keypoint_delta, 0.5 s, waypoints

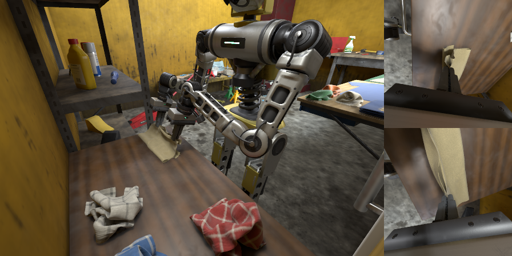R -165 379 772, -28 95 -12, -79 -30 -53, 2. L -77 379 647, -34 94 -3, -78 -30 -54, 2. Base. Camera 1269, -1 46 89, 100 2 0

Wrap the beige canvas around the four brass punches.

R483481488479494488474485484 L483481487475486484480494488 B500500500
